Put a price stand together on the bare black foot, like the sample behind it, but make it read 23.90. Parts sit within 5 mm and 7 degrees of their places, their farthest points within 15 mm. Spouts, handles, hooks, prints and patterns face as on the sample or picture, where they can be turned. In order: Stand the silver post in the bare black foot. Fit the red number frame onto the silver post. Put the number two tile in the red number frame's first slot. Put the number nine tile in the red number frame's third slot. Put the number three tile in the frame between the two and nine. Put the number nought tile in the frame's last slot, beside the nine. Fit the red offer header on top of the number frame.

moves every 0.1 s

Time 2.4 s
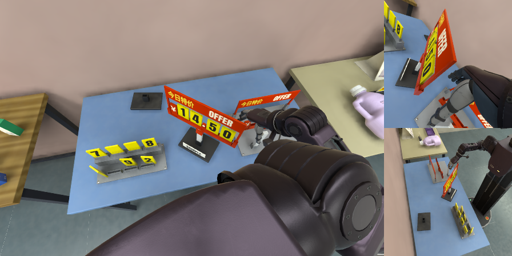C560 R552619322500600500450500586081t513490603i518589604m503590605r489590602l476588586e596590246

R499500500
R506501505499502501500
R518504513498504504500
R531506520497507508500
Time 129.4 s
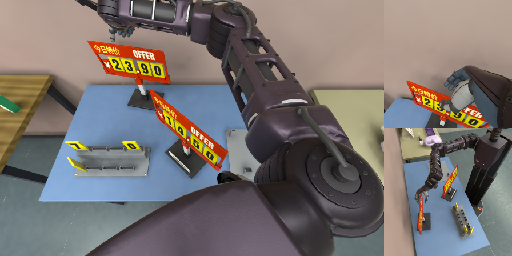C560 R438576389446583514521497598029t508519604i518560605m503560605r490558602l477560592e522546339

hold
hold
hold
hold
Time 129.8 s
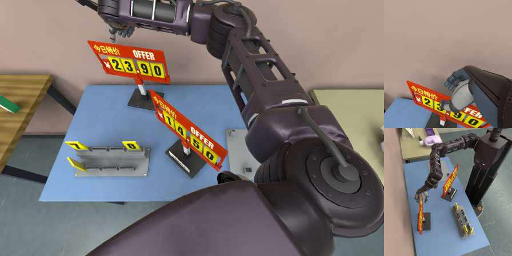C560 R438576389446583514521497598029t508519604i518560605m503560605r490558602l477560592e522546339

hold
hold
hold
hold
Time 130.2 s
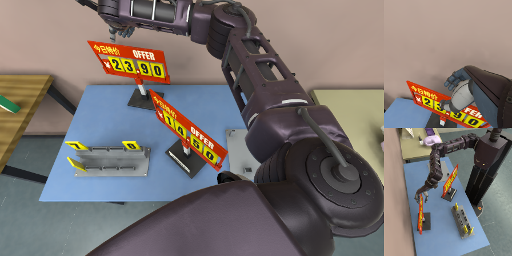C560 R438576389446583514521497598029t508519604i518560605m503560605r490558602l477560592e522546339

done
